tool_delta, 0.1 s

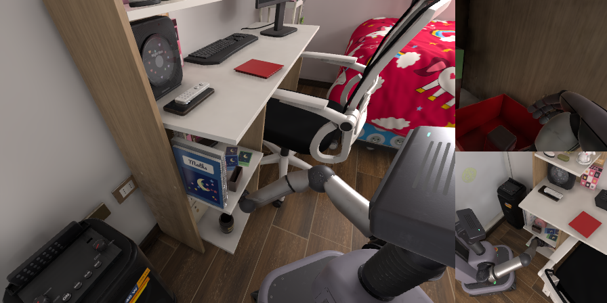R -15 815 622, -51 78 36, 30 -23 93, 61, tips 13 3 105, 17 76 105, 4 76 105, -11 76 102. Camera 903, -2 67 74, 100 3 0

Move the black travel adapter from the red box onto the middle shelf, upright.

R514504539509500510500t500500500i500500500m500500500r500500500
